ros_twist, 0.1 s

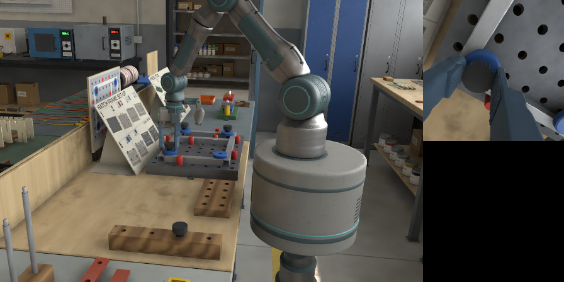R 539 -92 97, 0 0 -100, -82 -57 0, 38. Base. Camera -217 1200 598, 40 -86 -31, -90 -43 2

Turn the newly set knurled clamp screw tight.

twist: {linear: {x: -0.010, y: 0.041, z: -0.001}, angular: {x: 0.00, y: 0.00, z: -2.21}}
gripper: {position: 0.028}
cmd_vel: {linear: {x: 0.000, y: 0.000}, angular: {z: 0.00}}
